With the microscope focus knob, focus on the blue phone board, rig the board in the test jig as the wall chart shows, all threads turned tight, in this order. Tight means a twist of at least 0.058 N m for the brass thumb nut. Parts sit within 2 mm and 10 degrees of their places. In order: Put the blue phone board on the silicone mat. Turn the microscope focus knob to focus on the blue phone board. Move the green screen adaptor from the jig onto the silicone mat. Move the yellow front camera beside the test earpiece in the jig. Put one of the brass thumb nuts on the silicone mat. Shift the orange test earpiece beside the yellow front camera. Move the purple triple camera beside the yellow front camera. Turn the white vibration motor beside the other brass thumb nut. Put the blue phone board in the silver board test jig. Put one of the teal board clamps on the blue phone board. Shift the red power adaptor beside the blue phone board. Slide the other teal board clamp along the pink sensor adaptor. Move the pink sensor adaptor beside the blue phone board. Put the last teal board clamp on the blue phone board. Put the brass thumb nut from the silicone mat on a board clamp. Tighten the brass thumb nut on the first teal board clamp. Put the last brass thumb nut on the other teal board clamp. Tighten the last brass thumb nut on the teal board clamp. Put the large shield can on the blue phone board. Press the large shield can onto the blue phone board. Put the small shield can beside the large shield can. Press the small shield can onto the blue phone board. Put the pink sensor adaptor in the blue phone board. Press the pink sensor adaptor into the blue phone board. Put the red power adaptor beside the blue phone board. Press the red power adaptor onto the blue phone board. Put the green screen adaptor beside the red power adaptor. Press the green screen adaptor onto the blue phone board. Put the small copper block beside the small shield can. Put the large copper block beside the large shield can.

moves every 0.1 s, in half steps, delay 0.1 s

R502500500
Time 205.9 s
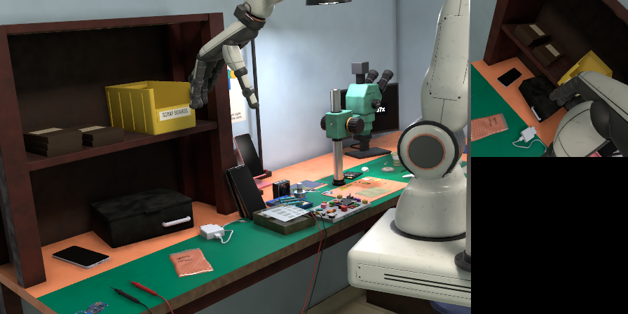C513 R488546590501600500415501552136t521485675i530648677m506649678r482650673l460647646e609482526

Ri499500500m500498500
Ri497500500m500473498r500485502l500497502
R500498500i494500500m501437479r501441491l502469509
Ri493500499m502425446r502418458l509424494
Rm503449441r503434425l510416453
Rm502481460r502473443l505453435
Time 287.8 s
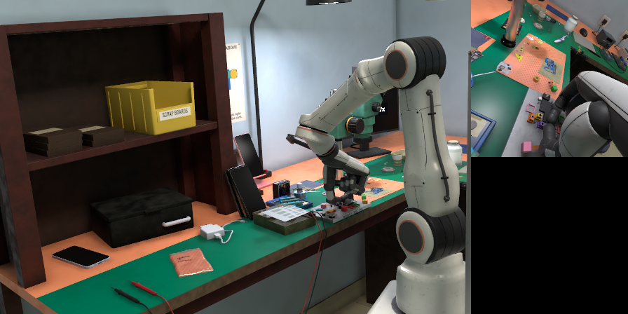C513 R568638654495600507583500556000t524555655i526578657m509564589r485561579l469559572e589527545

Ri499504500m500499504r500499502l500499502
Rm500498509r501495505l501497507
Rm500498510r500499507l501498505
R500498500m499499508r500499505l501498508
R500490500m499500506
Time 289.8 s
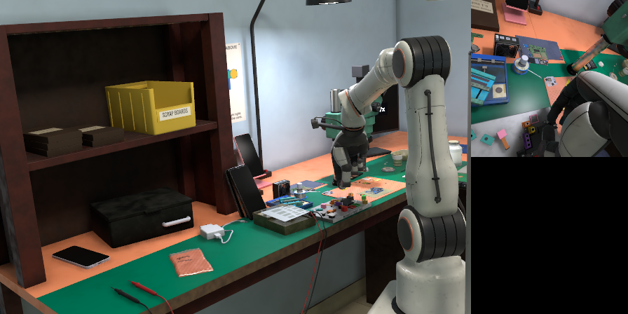C513 R571630664498598481497519598000t524552655i526582657m509561605r486557594l470555585e593527547

R507502516508444500500
R505502513514448503500
R504500509519458508500
R505500503515474507500
hold
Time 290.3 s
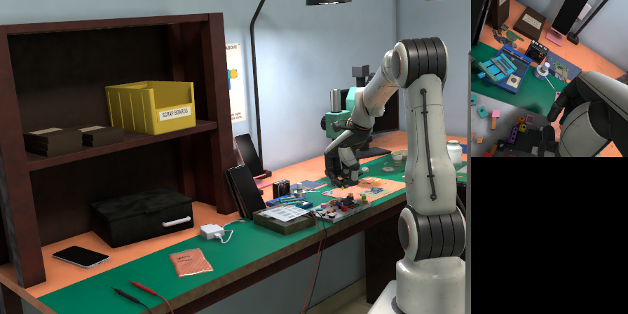C513 R573630669505599490450511586000t524552655i526582657m509561605r486557594l470555585e594528551

hold
R498500500500500502500
hold
R500500498
R500500498m499500500
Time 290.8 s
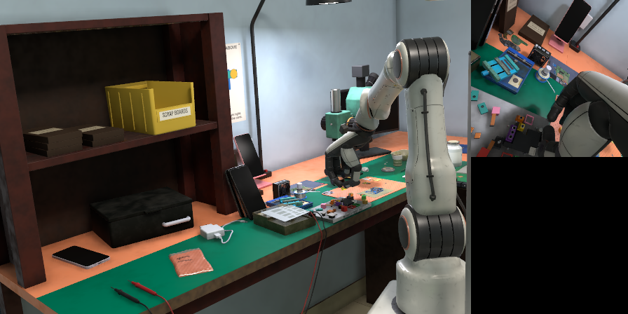C513 R573630669503600493447508584000t524552655i526582657m509561605r486557594l470555585e594528551

R500512500
R498528500500500498500i501499500
R498536500
R498530498
R500520498
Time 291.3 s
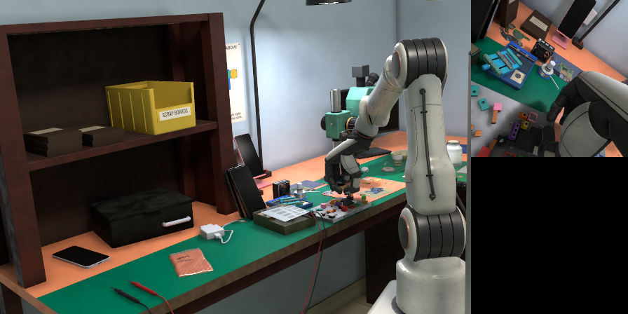C513 R573636670504600493447508584000t524552655i527582657m508561605r486557594l470555585e594528553

R500512498
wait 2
Ri499500500m501500501
hold
Rt500501500i499499500
Rt500505500i500495500
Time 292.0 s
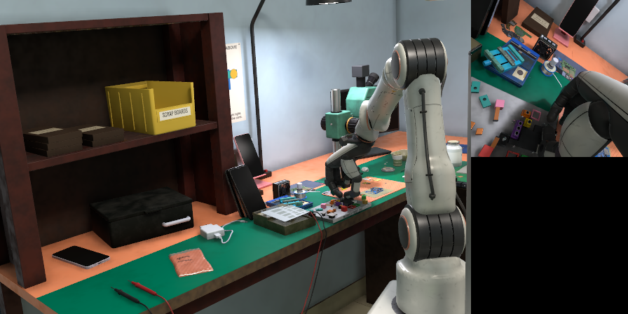C513 R573639669504600493447508584000t524552655i526582657m509561606r486557594l470555585e594529554

hold
Rt501505500i501495500
Rt501500500i500498500
R498492500t501502498i501497498m500501499r500500499l500500499
R498482500t501505496i501494496m500500496r500500496l500500497
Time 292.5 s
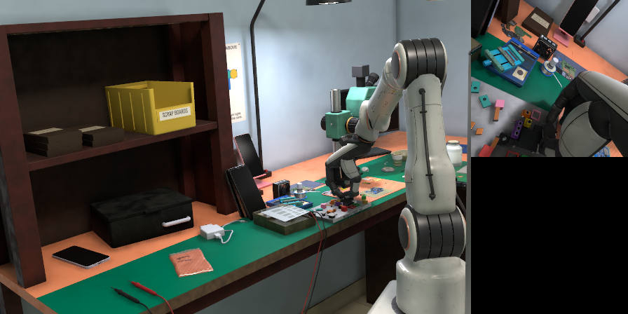C513 R573639669504600493447508584000t524556656i526578658m509561606r486557594l470555585e594529554

R500472498t501509495i502492495m500499495r500500496l501501496
R500466498m500500495r500500496l501501496
R500468498495512497500m500500495r500500496l501501496
R500474498487528493500i501491495m500500495r500500496l501501497
R502484498483542492500m500500496r500501496l500501497
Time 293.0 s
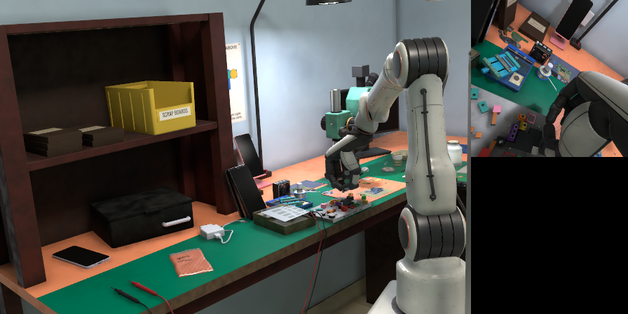C513 R573632669505600492450510586000t525556655i527578657m509561599r486557588l470557579e594528552

R507494495483550492500m500500496r500501496l500501497
R508498493489558495500m500500496r500501496l500501497
R508498492497562497500
R510498490500564498500m500501497r499501497l500501497
R509500488500566498500
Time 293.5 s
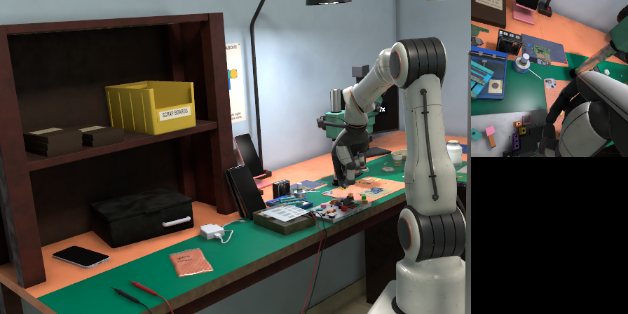C513 R575630667500598479496521598000t524556655i526577657m509561592r486558582l470558574e592528551

R509498488500568498500m500502498r499502498
R509500486500572498500
R512500484498576498500
R512502484498578498500r500502499
R509502486498574498500
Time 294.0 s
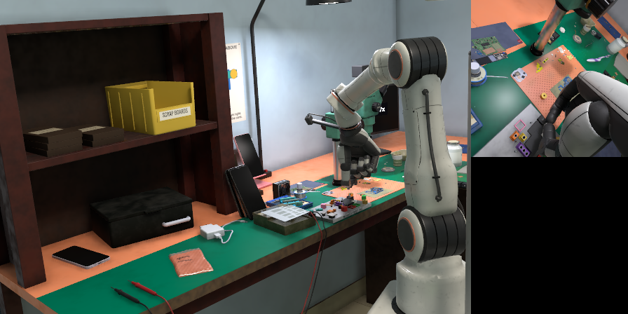C513 R577629664487598483558521579000t524556655i526577657m509564589r486559579l469559572e591528549

R507502487501568494500
R505502487503562488500
R501502488504552482500
R498502489504542480500
R499502494503524486500
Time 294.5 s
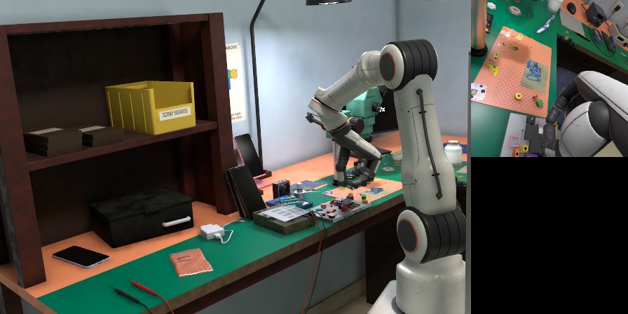C513 R579630661488599496594513531000t524556655i526577657m509564589r486561579l469559572e588529555

hold
hold
hold
R500500498498500500500
hold
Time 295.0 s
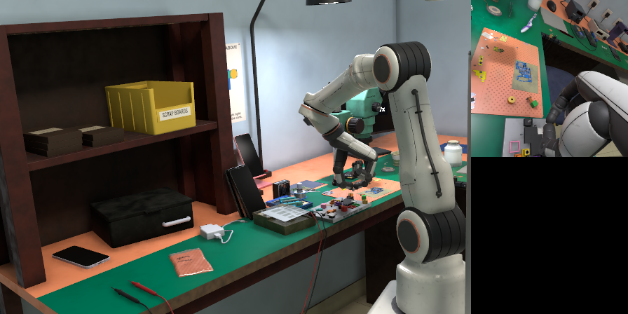C513 R579630661493600499597507521000t524556655i526577657m509564589r486561579l469559572e586530558

R500508498
R501524496
R501534494
R501530494
R498518498
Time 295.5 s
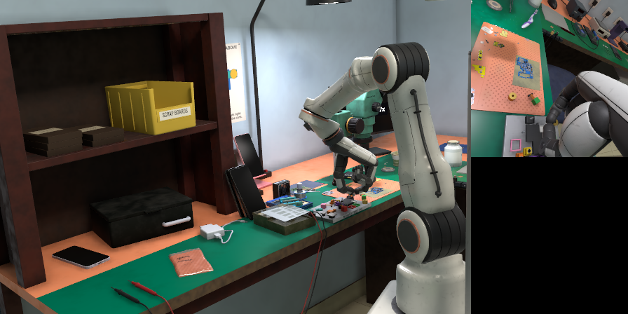C513 R579635660494600498598507521000t524556655i526577657m509564589r486561579l469559572e585530559

R498510500
R500504498
hold
hold
hold
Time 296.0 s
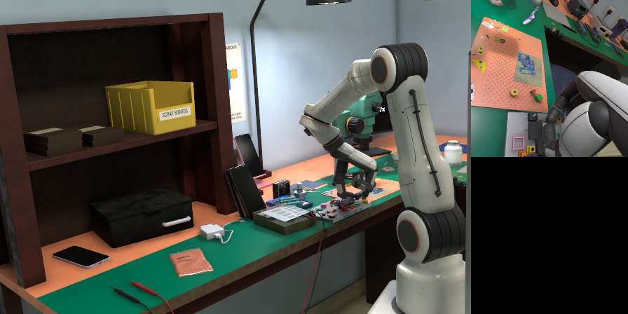C513 R579638660493600498598507521000t524556655i526577657m509564589r486561579l469559572e585531560

R500500500
hold
hold
Rt501504498i501495497
Rt501500500i500499500
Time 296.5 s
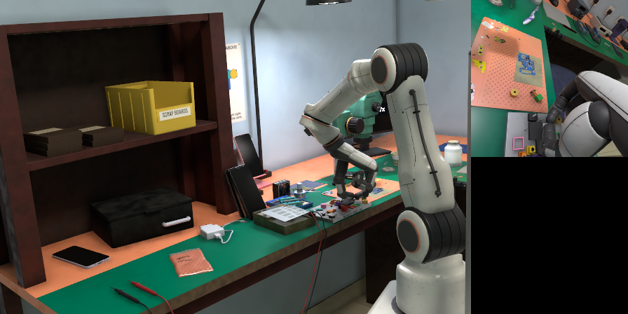C513 R579638660493600498598507521000t524556655i526577657m509564589r486561579l469559572e585531560

Rt500499500i500501500
Rt500498500i500502500
Rt500497500i500503500
Rt500495500i499506500m500499507r500499502l500499502
Rm500499508r500497508l501497507
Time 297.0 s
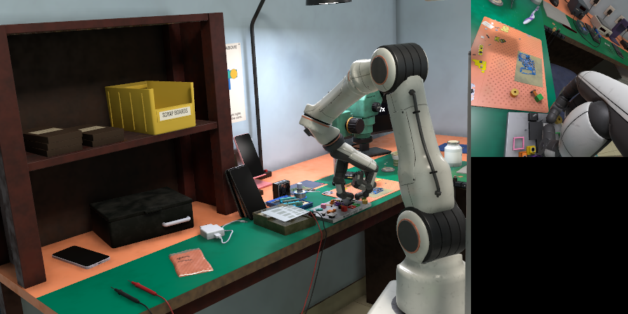C513 R579638660493600498598507521000t524554655i526579657m509564589r486561579l469559572e585531560

Rm500500508r500498506l501498505
Rm500500504r500498509l501498508
Ri500499500m499500503
R500494498m499500503r500499506l501499505
R500486498m500500503
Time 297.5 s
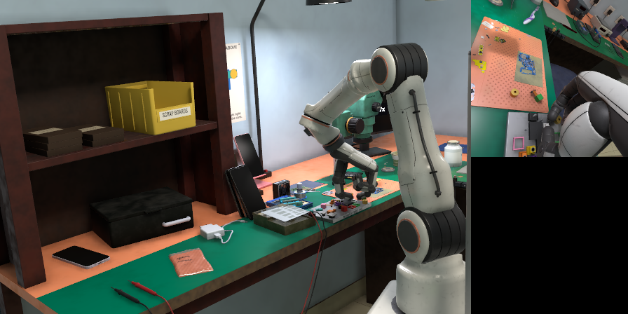C513 R579638660493600498598507521003t524550655i525584657m509562599r486557590l470555582e585531560

R500476498m500500503
R500470498m500500503r500500501
R500476500m500500503
R500488500
Rm500500502
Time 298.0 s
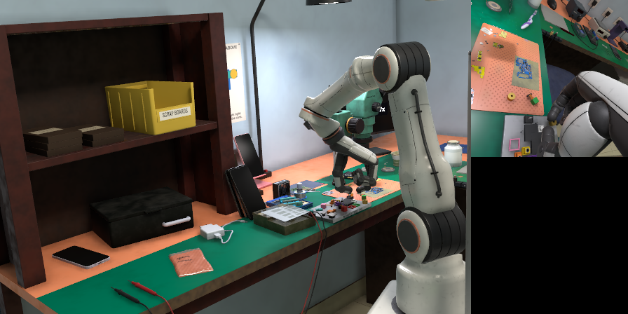C513 R579632660493600498598507521002t524550655i525584657m509562604r486557594l470555584e586530558

hold
hold
R500492498t500495500i499505499
R502486500500496502500t500489500i499511499
R508486508497484512500t499485501i498514500
R516492518493470521500t499490500
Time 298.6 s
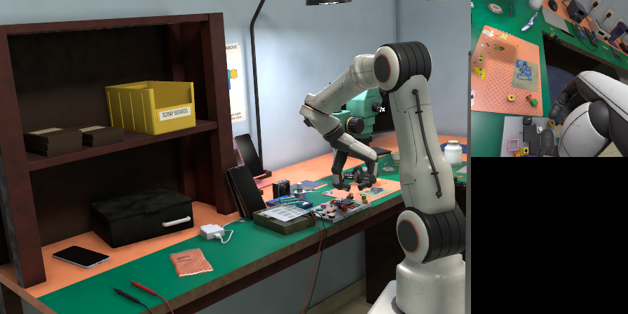C513 R579630660492600497597509524014t524542655i525592656m509562606r486557594l470555584e586530557

R524494528493456523500
R526494532492448519500
R527494537495438511500
R526494541501432504500
R525496543504428501500
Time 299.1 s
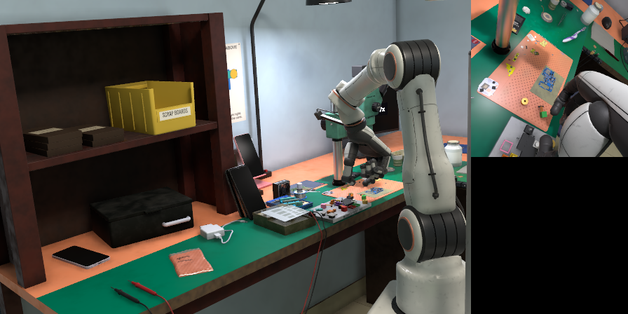C513 R585629668481597482573526564025t523534655i523599657m509562606r486557594l470555584e591529556

R525496543504428499500
R524498538507430497500
R523496536506434499500
R523498534506438499500
R523500534506440501500
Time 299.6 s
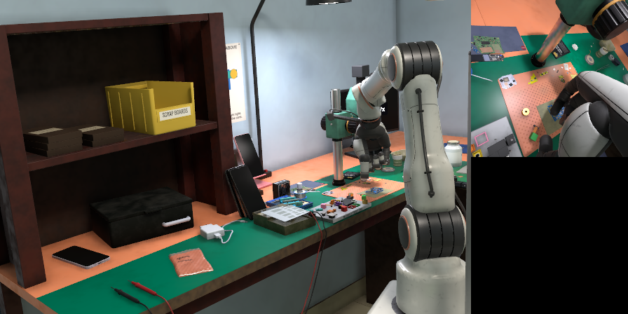C513 R592629679496597476518524595025t523534655i523599657m509562606r486557594l470555584e594530561

R522500531504442501500
R522500531504440501500
R520500531505440503500
R522500530509442506500
R523502526516444510500
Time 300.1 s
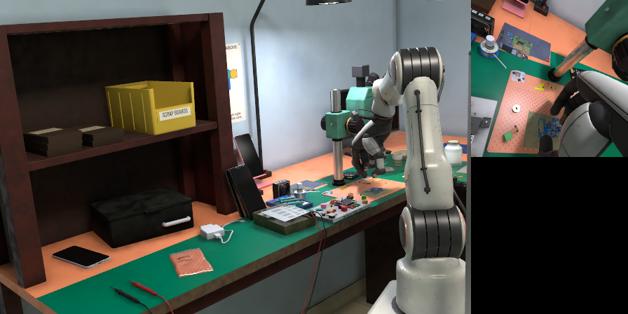C513 R598629688508598481463521591025t523534655i523599657m509562606r486557594l470555584e598534571

R522504521521450515500
R521508515522456519500
R516512512521468517500
R509510506512484511500
R502508500
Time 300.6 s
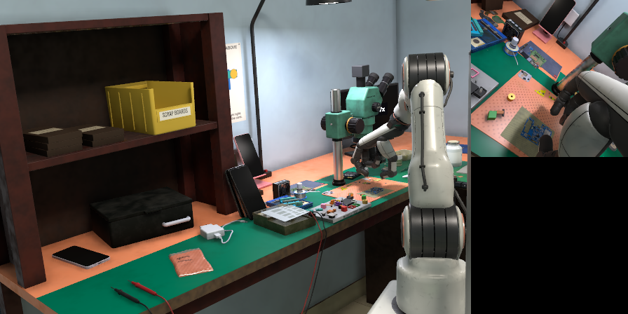C513 R603632694500600501429499571025t523534655i523599657m509562606r486557594l470555584e605538577

hold
hold
hold
R500524498500502500500
R503546497500504502500
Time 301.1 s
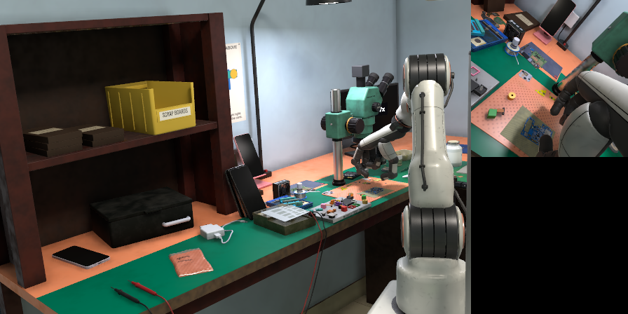C513 R603633694499600501429498571025t523534655i523599657m509562606r486557594l470555584e606539578

R501546496
R500528498
R498514498
R498510498
hold
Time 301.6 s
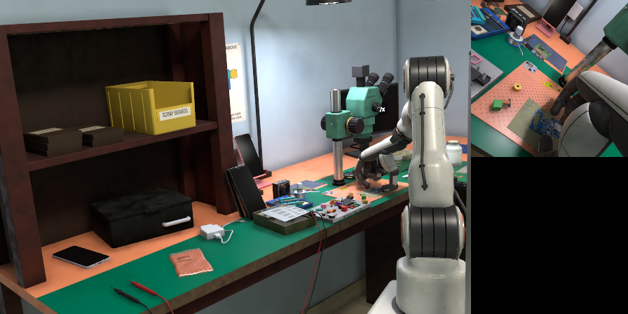C513 R603642694498600501430498572025t523534655i523599657m509562606r486557594l470555584e606540580

hold
Rt501506500i500497500
Rt501508500i501495500
Ri501495500
Rt500500499i500498499
Rt500502498i500496498m500500497r500501498l500501499
